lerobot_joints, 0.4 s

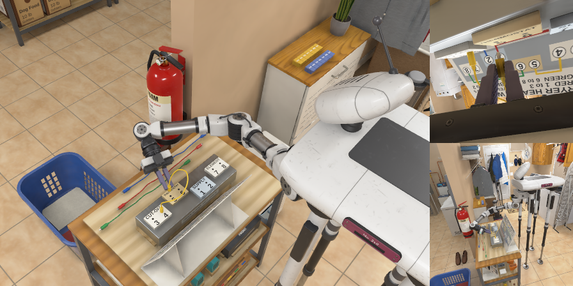R joints 25 76 -91 74 139 -109 75, 634 195 932, -88 27 -40, -29 -96 0, 12. Torso joints 671. Base. Camera -28 785 2175, 41 -52 -75, -74 -67 6
{"j1.pos": 25.1, "j2.pos": 75.6, "j3.pos": -91.0, "j4.pos": 73.9, "j5.pos": 139.2, "j6.pos": -109.2, "j7.pos": 75.4, "grip.pos": 10, "t1.pos": 671.0, "forward.pos": 0.0, "left.pos": 0.0, "turn_left.pos": 0.0}

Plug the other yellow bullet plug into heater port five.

{"j1.pos": 25.1, "j2.pos": 75.1, "j3.pos": -91.1, "j4.pos": 74.4, "j5.pos": 139.1, "j6.pos": -108.9, "j7.pos": 75.4, "grip.pos": 0, "t1.pos": 670.2, "forward.pos": -0.2, "left.pos": -0.1, "turn_left.pos": 0.0}
